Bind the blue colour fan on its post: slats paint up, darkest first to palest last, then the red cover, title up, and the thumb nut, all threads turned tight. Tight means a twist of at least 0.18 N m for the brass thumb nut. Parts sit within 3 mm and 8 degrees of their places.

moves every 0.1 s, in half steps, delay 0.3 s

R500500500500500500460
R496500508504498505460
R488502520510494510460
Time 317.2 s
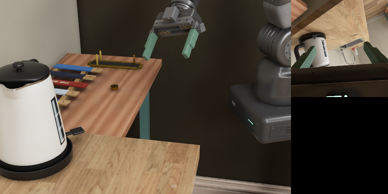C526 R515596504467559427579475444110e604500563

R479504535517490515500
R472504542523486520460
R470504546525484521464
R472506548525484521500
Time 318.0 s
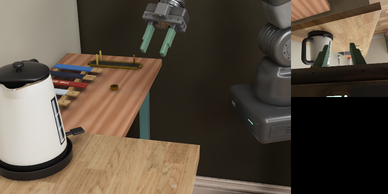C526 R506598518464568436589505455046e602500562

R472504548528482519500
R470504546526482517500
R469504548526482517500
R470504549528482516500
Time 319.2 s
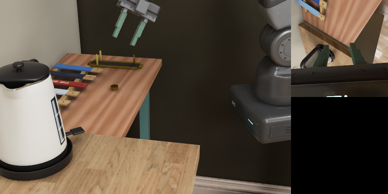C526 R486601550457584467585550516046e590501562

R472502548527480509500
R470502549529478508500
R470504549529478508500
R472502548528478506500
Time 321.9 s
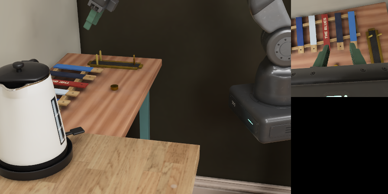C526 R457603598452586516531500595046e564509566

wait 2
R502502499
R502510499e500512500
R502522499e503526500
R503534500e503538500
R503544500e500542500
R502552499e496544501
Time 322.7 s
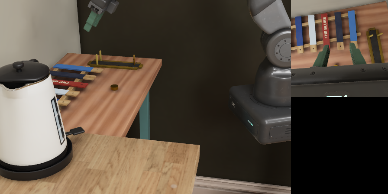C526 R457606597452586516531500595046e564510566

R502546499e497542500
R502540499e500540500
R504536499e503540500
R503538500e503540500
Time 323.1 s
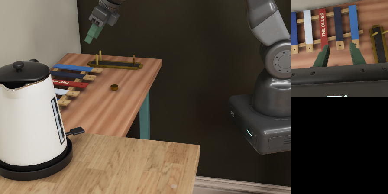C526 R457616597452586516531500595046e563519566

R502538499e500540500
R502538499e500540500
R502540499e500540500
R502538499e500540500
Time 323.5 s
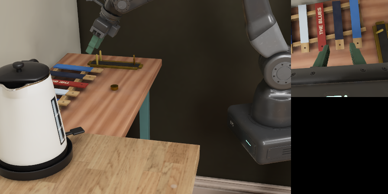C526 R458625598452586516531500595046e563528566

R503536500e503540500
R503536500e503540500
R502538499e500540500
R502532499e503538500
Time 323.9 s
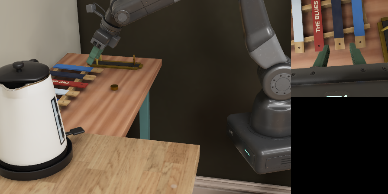C526 R457634597452586516531500595046e563537566

R502520499e507532499
hold
hold
hold
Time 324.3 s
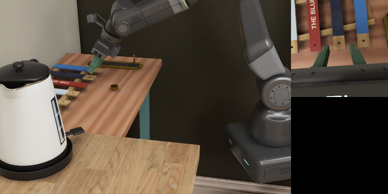C526 R457642597452586516531500595046e563546566

hold
hold
R503500500
hold
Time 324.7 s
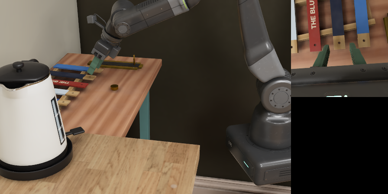C526 R457642597452586516531500595046e564548566

hold
R491512502
R479524506
R475528507500498503500
R478524505
R490512503
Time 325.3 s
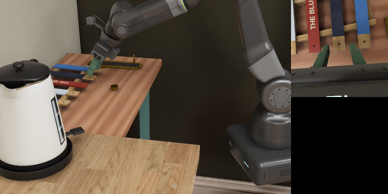C526 R456644598452586516531500595046e563549566

hold
R502498499
hold
hold
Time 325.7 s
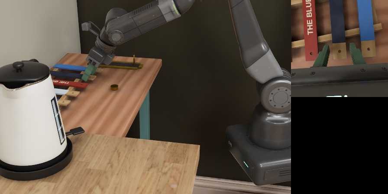C526 R452649599451586515530500595046e557551567

hold
R503498500500500500460
R503498500500500500460
R503498500500500500460
R502498499
R502498499500500500460
hold
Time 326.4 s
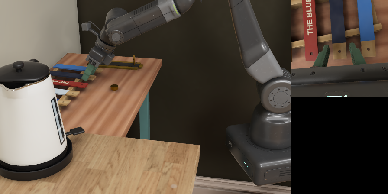C526 R452649599451586515530500595046e557551567

hold
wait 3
R508472501
R519446505
R540442525501498502500
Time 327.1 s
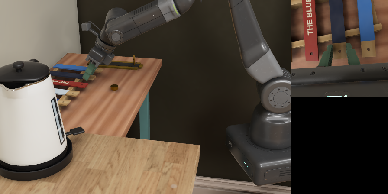C526 R452649599451586515530500595030e557551567

R557454547501498504500
R570472562501496504500
R573488570502496506500
R576496573502496506500
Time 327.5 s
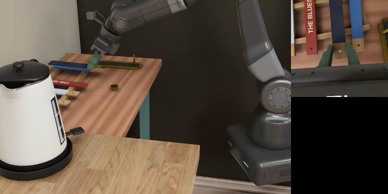C526 R458639603450585515529500596030e564548568

R576498573502496506500
R574498571501496504500
R573498570501496504500
R562498558502496503500
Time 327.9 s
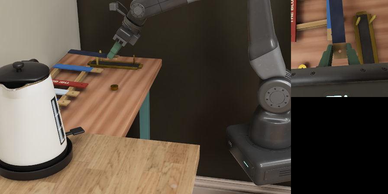C526 R474637618445583514526500597030e576544571

R546500542502498503500
R525498521501498502500
hold
hold
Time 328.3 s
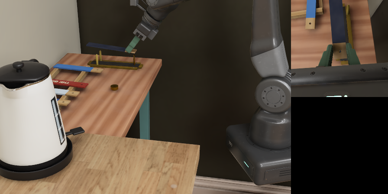C526 R488637632442580513523500597030e584542574

hold
hold
hold
hold
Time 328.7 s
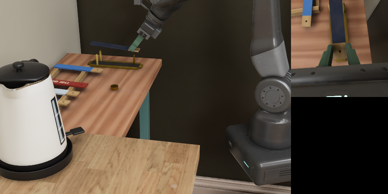C526 R490636634442580513522500597030e586542575

R499500498
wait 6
R502500499
R502506496500502500500
R502510496
R500510497
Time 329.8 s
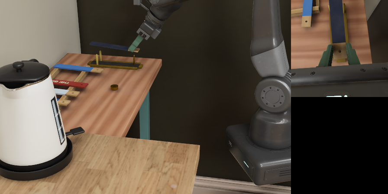C526 R490637634442580513522500597030e585542575

R502510499
R502510499
R502510499
R502510499
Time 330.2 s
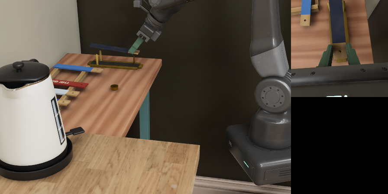C526 R490639634442580514523500597030e585542575

R502510499
R503510498
R503510498
R502510499
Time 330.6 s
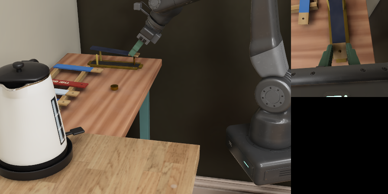C526 R490641634442580514523500597030e583543576

R502510499
R502510499
R502510499500500497500
R500510497499500496500
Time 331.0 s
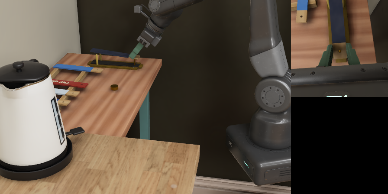C526 R490644634442580513523500597030e582543576

R500510497499500496500
R502510499499500493500
R500510500499500493500
R500510500499500496500
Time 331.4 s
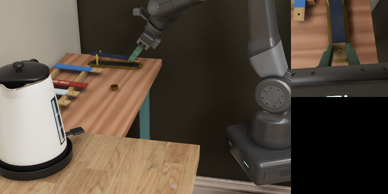C526 R490646634443581513523500597030e581543577

R500510500499500496500
R499510498498500494500
R499510498499500496500
R502508499
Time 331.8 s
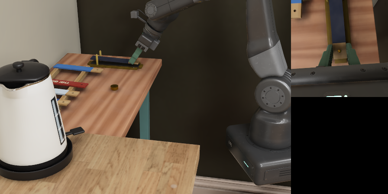C526 R490649634447584513523500597030e578544578

R502504499
R502500499500500500500
hold
hold
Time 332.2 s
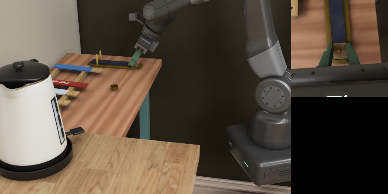C526 R489651634449585512523500597030e576545579

R502500499500500500516
hold
hold
hold
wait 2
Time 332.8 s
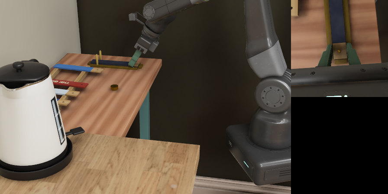C526 R489651634450586512523500597043e576545579

R500490497
R500466497
R498444494
R488436479
R474440457500502500500
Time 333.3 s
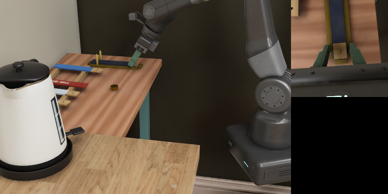C526 R489650634450586512523500597046e576545579

R461464434
R451484419500502500500
R447496414500502500500
R449500413501502502500
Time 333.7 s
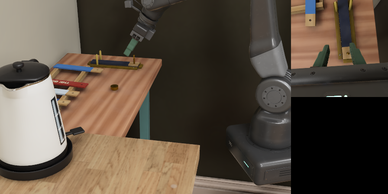C526 R485637627450586512524500597046e582543574

R449500413500502503500
R449498413500502503500
R447498414500502500500
R447500414500502500500
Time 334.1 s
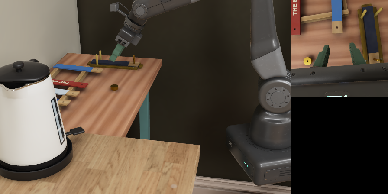C526 R474636609450586514526499597046e579543569

R447498414500504503500
R450498414
R450498414498502501500
R449500416
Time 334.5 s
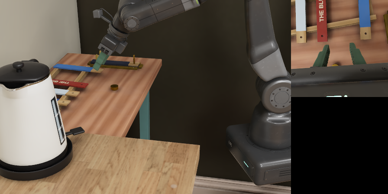C526 R461636590450585515528499596046e572545564

R449500416500502500500
R449502416501502502500
R451514419500502503500
R457526427
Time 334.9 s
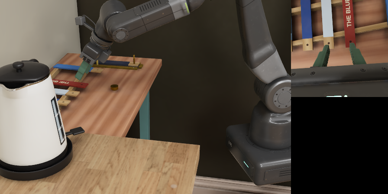C526 R450636571450585516530500595046e564548558

R468532444
R479528463500500500500
R490514485
hold
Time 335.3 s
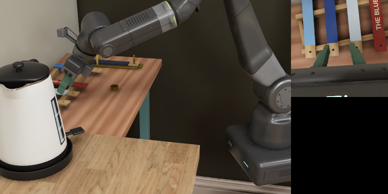C526 R439641554450585517531500595046e554554550

R504498502
hold
R501502502
R501510502
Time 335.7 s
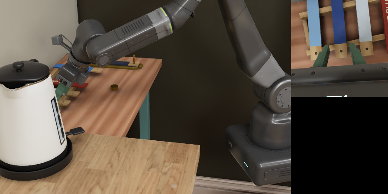C526 R437644550450585517531499595046e550557548

R504518502
R504520502498498501500
R504518502
hold
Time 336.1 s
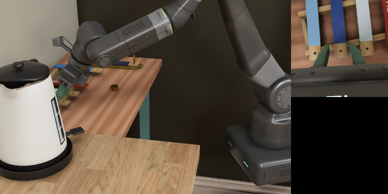C526 R437646551450585517531500595046e549557548

hold
hold
hold
hold
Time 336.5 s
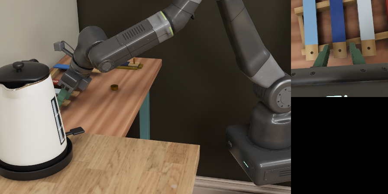C526 R437649551449585516530500595046e549557548

R501498502
hold
hold
R501498502500500500460
R503498500500500500460
R503500500500500500460
R502498499500500500461
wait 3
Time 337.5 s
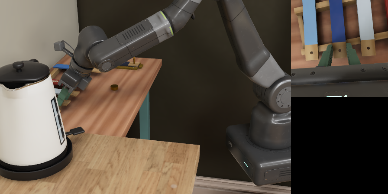C526 R437649551449585516530500595030e549557548

hold
R508472504
R516446510
R530442532501498502500
R543456558
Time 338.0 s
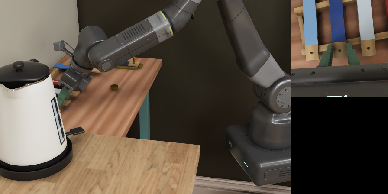C526 R437648551450585516530500595030e549557548

R552474579500498503500
R555488586500498503500
R555496589502498503500
R555498589
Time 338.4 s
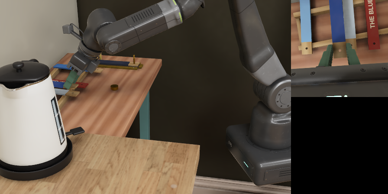C526 R445637560448584516529500596030e557552552

R556500591501498502500
R558498589500498503500
R557498588501498504500
R557498588
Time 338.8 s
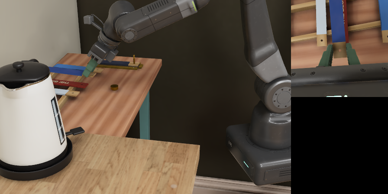C526 R457637580447583515528500596030e568546560

R555498589501500502500
R555498589501498502500
R557498588502498503500
R555498589502498503500
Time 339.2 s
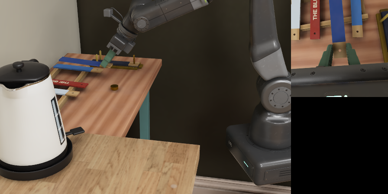C526 R469637600444582514526501597030e577543566

R555498589501498502500
R554498585501498502500
R545498569
R533498551501500502500
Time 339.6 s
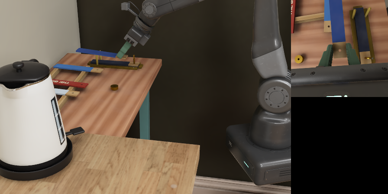C526 R481637620442580514524500597030e583542570

R517500528
R506500508
hold
hold
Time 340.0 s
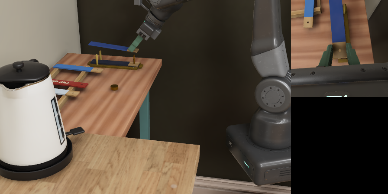C526 R490636634441579514524500597030e586542574

hold
hold
R500500497
hold
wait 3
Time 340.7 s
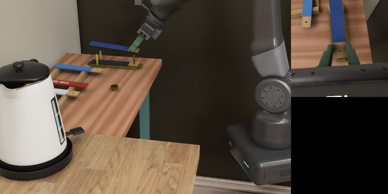C526 R490637634441579514524500597030e586542574

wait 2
R502500499
R502506499
R502510499
R502510499
R502508499
R502508499
R500510497500498500500
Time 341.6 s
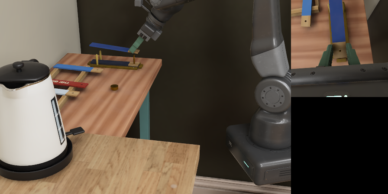C526 R490638634441579514524500597030e585542575

R500510497
R502510499
R504510499
R503510498
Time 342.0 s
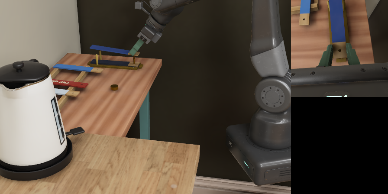C526 R490640634441579514523500597030e584542575

R502510499
R502510499
R502510499
R502510499500500497500
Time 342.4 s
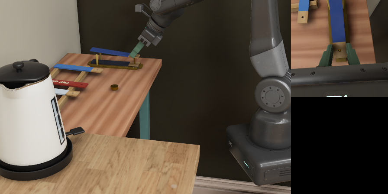C526 R490643634441579514523500597030e583543576

R502510499499500496500
R499510498498500494500
R499510498499500493500
R499510498499500493500
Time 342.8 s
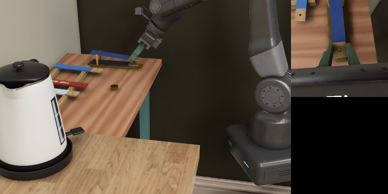C526 R490645634441580514523500597030e582543577

R499510498499500493500
R500508500499500493500
R500506500
R500504497
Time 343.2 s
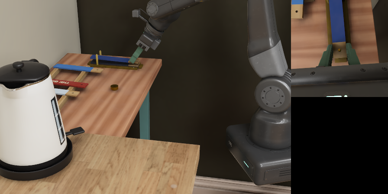C526 R490648634446583513523500597030e579544578

R500502497
R502500499
hold
hold
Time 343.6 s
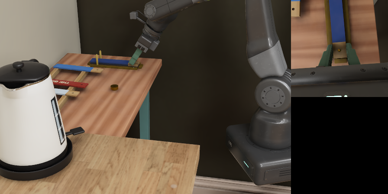C526 R490650634448585512523500597030e577544579

R502500499500500500516
hold
hold
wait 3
R502492499
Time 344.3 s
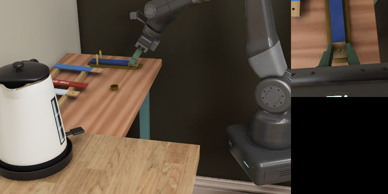C526 R490650634448585512523500597038e577544579

R502466499
R493440495
R468436479500504500500
R440450463499506498500
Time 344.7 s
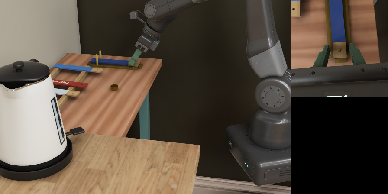C526 R490649634449585512523500597046e577544578

R420472451499506498500
R411494445500506500500
R408512445500506500500
R416522449500506500500
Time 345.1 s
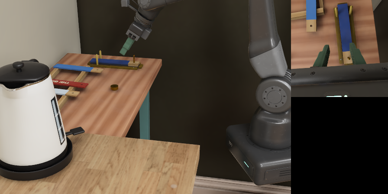C526 R481637629449585513526500597046e579543575

R435532460
R458532472500500500500
R480518485
hold
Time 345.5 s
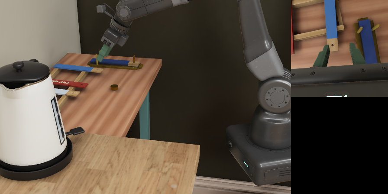C526 R461640617451586516530500595046e567547573

hold
R503498500
hold
hold
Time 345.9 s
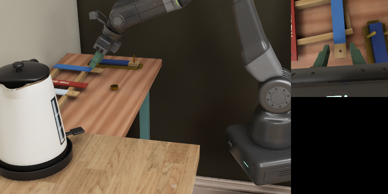C526 R457644615451586516530500595046e561550573

R503498500
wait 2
R504498499
R504506499
R503516500
R502522499
